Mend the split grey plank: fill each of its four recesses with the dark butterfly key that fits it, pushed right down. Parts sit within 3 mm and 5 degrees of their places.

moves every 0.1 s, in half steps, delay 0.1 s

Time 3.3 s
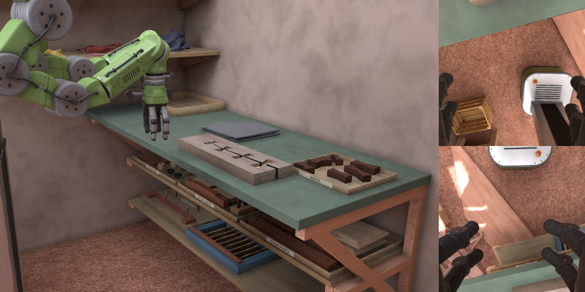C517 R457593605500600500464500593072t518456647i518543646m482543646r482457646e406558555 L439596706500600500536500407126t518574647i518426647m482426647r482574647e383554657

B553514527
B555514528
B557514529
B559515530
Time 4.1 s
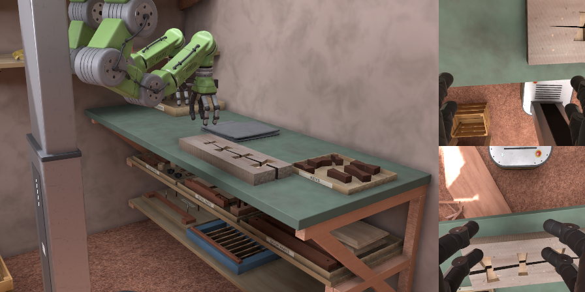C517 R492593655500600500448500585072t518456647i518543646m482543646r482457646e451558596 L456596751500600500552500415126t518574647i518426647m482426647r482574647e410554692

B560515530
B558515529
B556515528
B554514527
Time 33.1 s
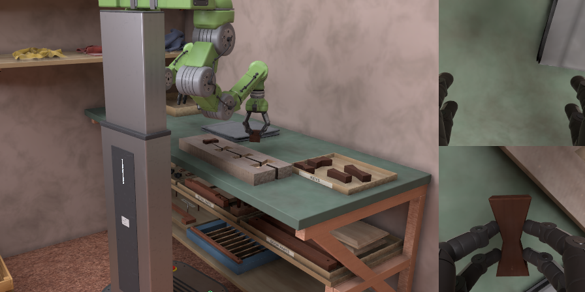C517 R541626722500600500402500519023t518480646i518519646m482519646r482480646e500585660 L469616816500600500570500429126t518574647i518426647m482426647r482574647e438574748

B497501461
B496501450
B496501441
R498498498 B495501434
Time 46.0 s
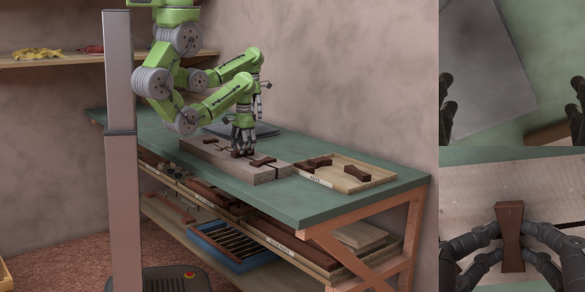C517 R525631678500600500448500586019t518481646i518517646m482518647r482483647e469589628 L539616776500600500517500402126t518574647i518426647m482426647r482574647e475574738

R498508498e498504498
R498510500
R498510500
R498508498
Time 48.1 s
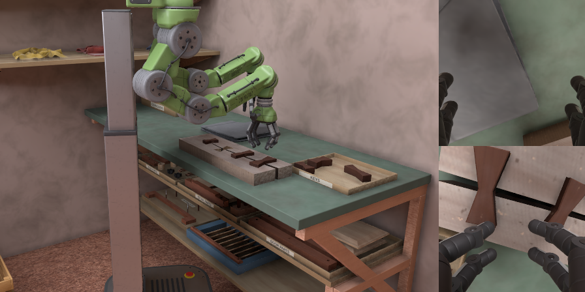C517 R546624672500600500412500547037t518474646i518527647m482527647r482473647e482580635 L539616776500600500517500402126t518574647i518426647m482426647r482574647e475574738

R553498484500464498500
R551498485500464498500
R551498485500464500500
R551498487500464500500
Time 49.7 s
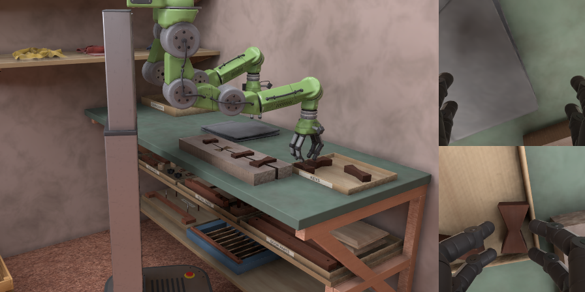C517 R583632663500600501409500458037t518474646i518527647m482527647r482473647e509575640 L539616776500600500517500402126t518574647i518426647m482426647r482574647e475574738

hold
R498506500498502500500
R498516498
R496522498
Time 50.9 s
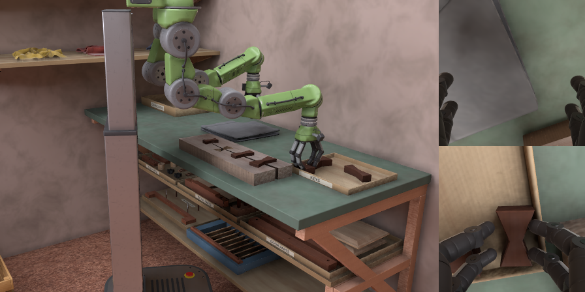C517 R584639663500600500409500459037t518474646i518527647m482527647r482473647e510577641 L539616776500600500517500402126t518574647i518426647m482426647r482574647e475574738

hold
hold
hold
R496498498t500504501i500495500m500494500r500506500
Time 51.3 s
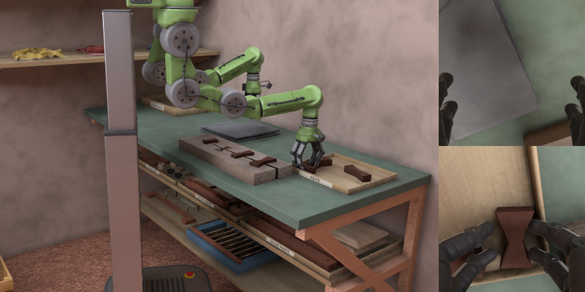C517 R584639663500600500409500459037t518474646i518527647m482527647r482473647e510577641 L539616776500600500517500402126t518574647i518426647m482426647r482574647e475574738

hold
R494498498t500504500i500495500r500506500
R494500496t501506500i500495500m500494500r500506500
Rt501506500i500495500m500494500r500503500
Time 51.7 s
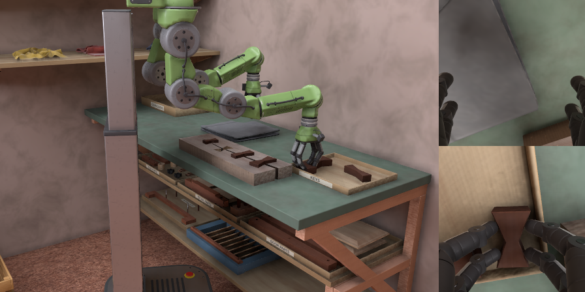C517 R584639663500600500409500459028t518478647i518522647m482522647r482479647e510578640 L539616776500600500517500402126t518574647i518426647m482426647r482574647e475574738

Rt500501499i500498499m500498499r500503499
Rt500504498i500493497m500493497r500508497
Rt500507497i500488496m500488495r500513495
R498496498t500510497i500486496m500485495r500515495
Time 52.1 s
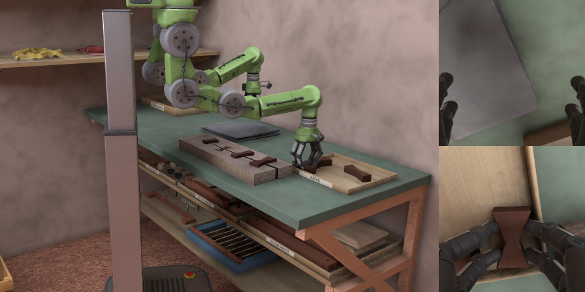C517 R583640663500600500409500459026t518479646i518521646m482521647r482480647e510578640 L539616776500600500517500402126t518574647i518426647m482426647r482574647e475574738

R498482500r500515495
R496464500500502500500i500487496e502480500 Le502502500
R490444503500508500500
R480434507500516500500
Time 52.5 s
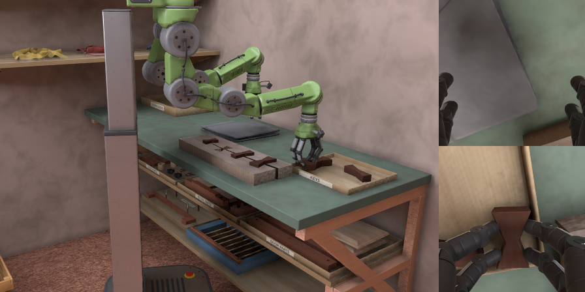C517 R583633663500600500408500461025t518480647i518521646m482520646r482480647e509574640 L540616776500600500517500402126t518574647i518426647m482426647r482574647e475574738

R459442519500524500500
R442456528500532500500
R430476535500536500500
R424490537500536502500
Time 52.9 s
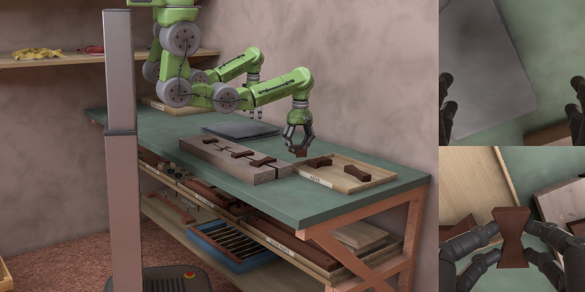C517 R572623669501600500402501482025t518480646i518521646m482520646r482480647e501574641 L539616776500600500517500402126t518574647i518426647m482426647r482574647e475574738

R422498537500536502500
R422500537500536502500
R424500535500536502500
R424500537500536502500
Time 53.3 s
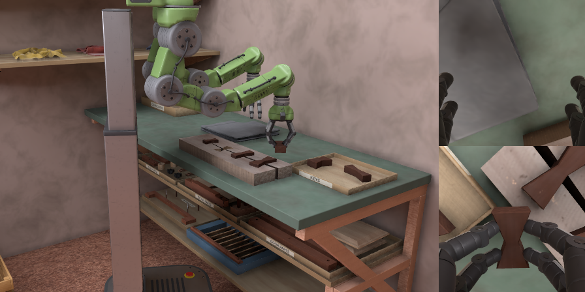C517 R555623678500600500400500509025t518480646i518521646m482520646r482480647e490577640 L539616776500600500517500402126t518574647i518426647m482426647r482574647e475574738

R422500537500536500500
R422500535500536500500
R422500535502536502500
R424500537502536502500
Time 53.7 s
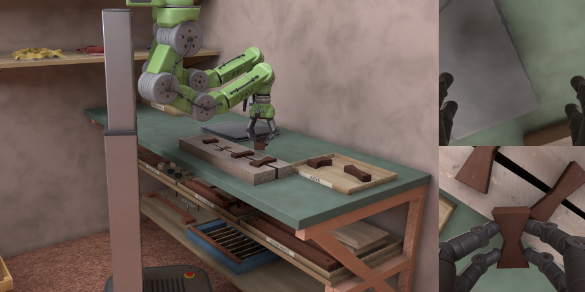C517 R539623686501600500407501536025t518480646i518521646m482520646r482480647e481581638 L539616776500600500517500402126t518574647i518426647m482426647r482574647e475574738

R424500537500536502500
R424500535500536502500
R424500535500534502500
R426500535502534502500
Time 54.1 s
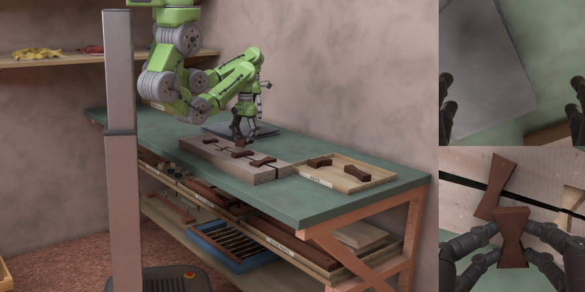C517 R523623694501600499419501559025t518480646i518521646m482520646r482480647e477584637 L539616776500600500517500402126t518574647i518426647m482426647r482574647e475574738

R428502535502534502500
R436506530500530500500
R455512521500520500500
R475516510
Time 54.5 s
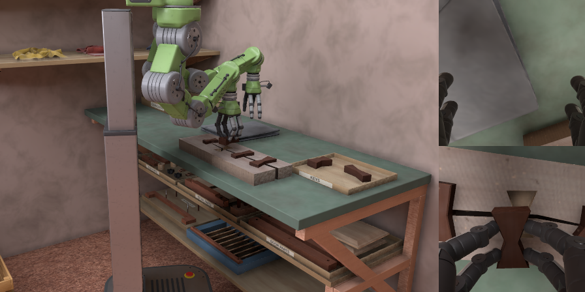C517 R510625701501600499434501575025t518480646i518521646m482520646r482480647e474587637 L539616776500600500517500402126t518574647i518426647m482426647r482574647e475574738

hold
R496502500
hold
hold
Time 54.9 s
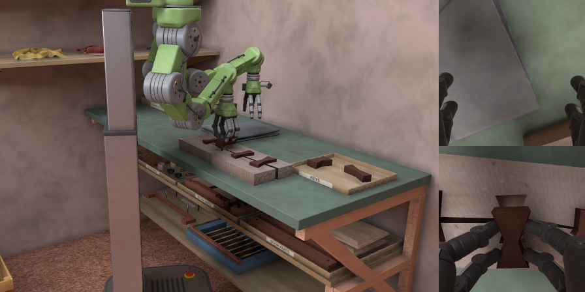C517 R509626702500600500434500575025t518480646i518521646m482520646r482480647e474588637 L539616776500600500517500402126t518574647i518426647m482426647r482574647e475574738

hold
R498502494
R493504492500500502500
R491506493
R491506493e493498488
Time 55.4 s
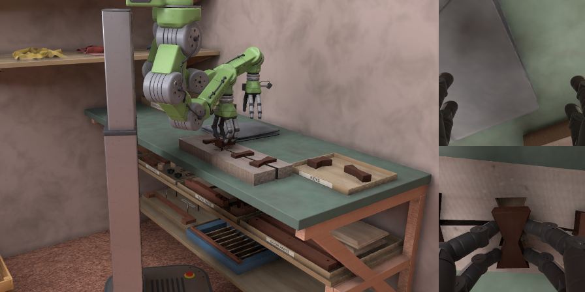C517 R508627701499600500434500575025t518480646i518521646m482520646r482480647e474588636 L539616776500600500517500402126t518574647i518426647m482426647r482574647e475574738

R491506493e493498488
R493506492e495502490
R496508494e498506494
R498508496e498504496
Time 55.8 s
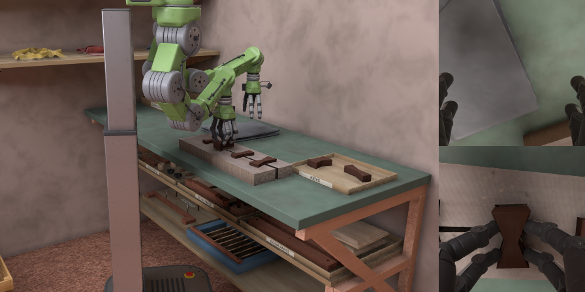C517 R507629700499600500434500575025t518480646i518521646m482520646r482480647e473589635 L539616776500600500517500402126t518574647i518426647m482426647r482574647e475574738

R498510498
R498510498
R498510500
R498510498
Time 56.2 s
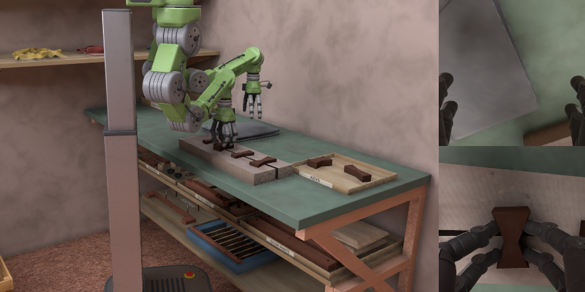C517 R506631700499600500434500575025t518480646i518521646m482520646r482480647e473590634 L539616776500600500517500402126t518574647i518426647m482426647r482574647e475574738

R498508498
R500508498
R500510498
R500508498
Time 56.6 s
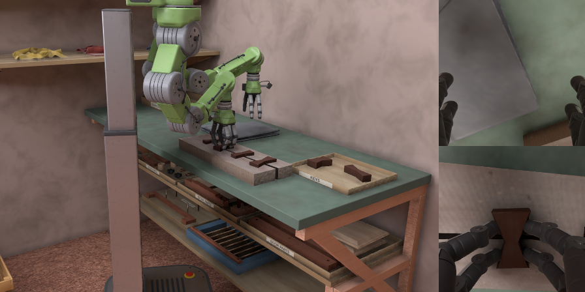C517 R507633700499600500434500575025t518480646i518521646m482521646r482480647e472591634 L539616776500600500517500402126t518574647i518426647m482426647r482574647e475574738

R498504498
hold
R498504498
hold
Rt500507498i500490497m500490497r500510497
R498502496t500502499i500497499m500497499r500504499
R498498496t500499500i500501500m500501500r500499500
R496494498i500501500m500501500
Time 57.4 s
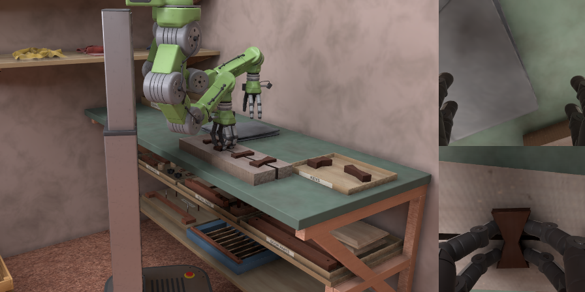C517 R507633700500600500434500575026t518479646i518521646m482521647r482480647e472591634 L539616776500600500517500402126t518574647i518426647m482426647r482574647e475574738

R496488498t500498500i500501500m500501500r500498500
R498472498t500498500i500502500m500502500r500498500
R500454498t500494500i500506500m500506500r500493500
R498436494t500489500i500511500m500511500r500489500
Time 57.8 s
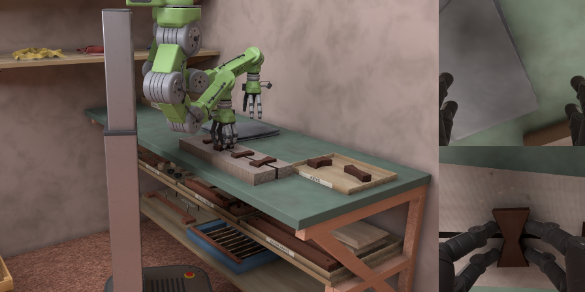C517 R507629700500600500434500575030t518477647i518523647m482523647r482477647e473588635 L539616776500600500517500402126t518574647i518426647m482426647r482574647e475574738

R493424488t500485500i500515500m500515500r500485500
R491426483t500483500i500518500m500517500r500483500
R486436477t500482500i500519500m500519500r500481500
R486456477t500482500i500519500m500519500r500481500
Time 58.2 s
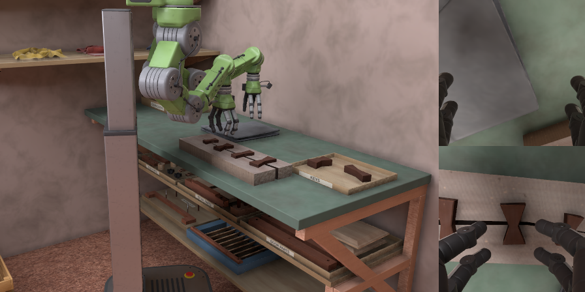C517 R505614697500600500434500575064t518459647i518540647m482540647r482461647e472577633 L539616776500600500517500402126t518574647i518426647m482426647r482574647e475574738

R489472481t500486500i500515500m500516500r500484500
R495486488r500490499
hold
hold
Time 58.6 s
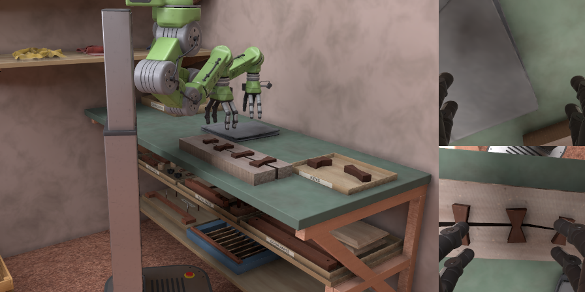C517 R504608694500600500434500575098t518443647i518557647m482557647r482443647e471574631 L539616776500600500517500402126t518574647i518426647m482426647r482574647e475574738

hold
hold
hold
hold
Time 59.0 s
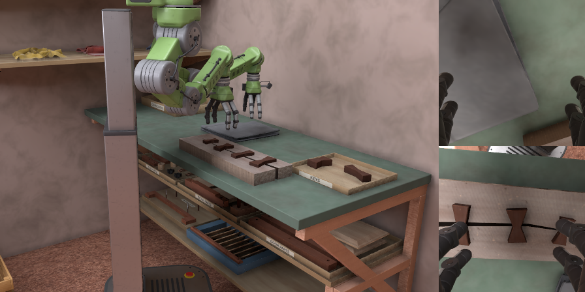C517 R504609694499600500434500575099t518443647i518557647m482558647r482442646e471574631 L539616776500600500517500402126t518574647i518426647m482426647r482574647e475574738

R498500498
hold
hold
hold
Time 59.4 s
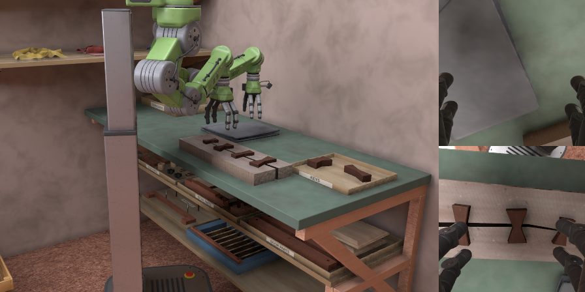C517 R504609694499600500434500575099t518443647i518557647m482558647r482442646e471574631 L539616776500600500517500402126t518574647i518426647m482426647r482574647e475574738

hold
hold
hold
hold
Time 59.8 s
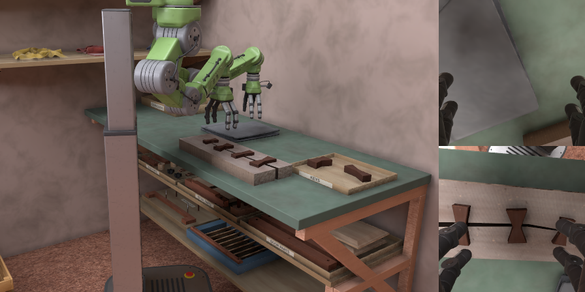C517 R504609694499600500434500575099t518443647i518557647m482558647r482442646e471574631 L539616776500600500517500402126t518574647i518426647m482426647r482574647e475574738

done
